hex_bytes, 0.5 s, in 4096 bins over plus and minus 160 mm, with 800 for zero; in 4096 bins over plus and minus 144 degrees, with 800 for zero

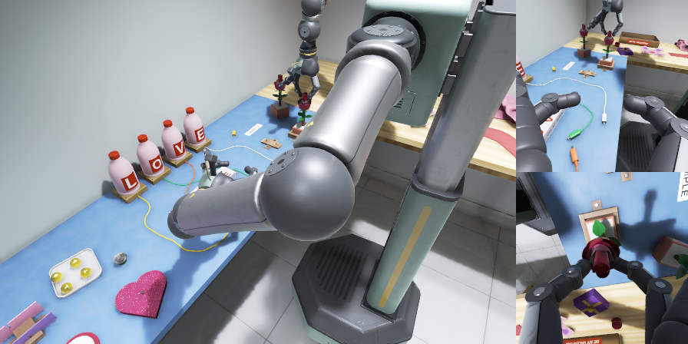R 157 527 1054, 0 100 0, -73 0 68, 25, tips 0 -23 145, 23 102 129, 0 20 147, -23 103 129. L -74 499 608, 39 14 91, 92 0 -40, 46, tips 0 33 129, 23 -96 135, 0 -31 131, -23 -103 129. Base. Camera 1492, -3 65 76, 100 4 0

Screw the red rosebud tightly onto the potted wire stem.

8097E97FF8017FF7B5CD08008008008008008008008008008008008007FE8017FB800800800A19800800800800800800800800800800800800800800800
